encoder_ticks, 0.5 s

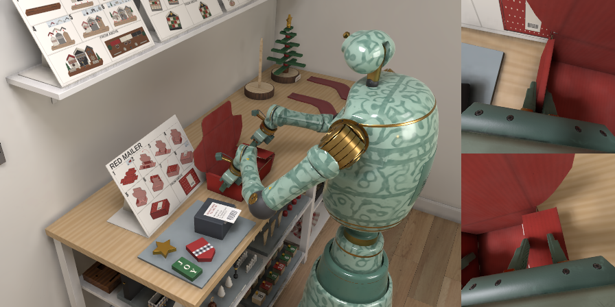R joints 36 21 -42 101 50 -102 76, 538 -134 99, 50 6 -86, 1 -100 -6, 36. L joints 43 19 -59 89 45 -92 83, 534 98 38, 47 0 -88, -1 -100 0, 9. Torso joints 357. Base. Camera -242 1354 1143, 43 -72 -54, -86 -52 1
2462,2291,1565,3198,2614,891,2912,36,2535,2269,1373,3066,2565,997,2993,9,357,0,0,2048

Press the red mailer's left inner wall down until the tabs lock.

2463,2290,1563,3190,2610,898,2908,36,2535,2268,1349,3028,2543,1055,2979,8,358,0,0,2048
